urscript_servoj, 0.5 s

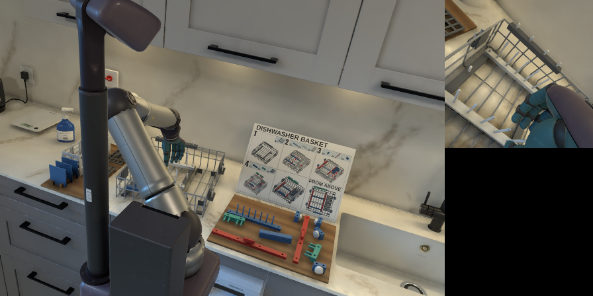R joints -71 45 -59 95 51 36 -17, 539 264 134, -14 -4 -99, 97 19 -14, 25, tips 15 27 124, 21 67 126, 4 67 125, -13 68 122, -28 69 109. Torso joints 786. Base. Camera -632 -269 900, 85 23 -47, 33 -94 13
servoj([-1.2347, 0.7902, -1.0328, 1.6640, 0.8910, 0.6351, -0.3043])
rq_move(188)
set_thumb([0.015, 0.027, 0.124])
set_index([0.021, 0.067, 0.126])
set_middle([0.004, 0.067, 0.125])
set_ring([-0.013, 0.068, 0.122])
set_little([-0.028, 0.069, 0.109])
set_torso([0.786])
set_base([0.000, 0.000, 0.0000])

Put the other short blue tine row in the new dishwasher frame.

servoj([-1.0226, 0.5129, -1.0157, 1.9662, 0.9744, 0.4500, -0.7211])
rq_move(187)
set_thumb([0.015, 0.026, 0.124])
set_index([0.021, 0.066, 0.126])
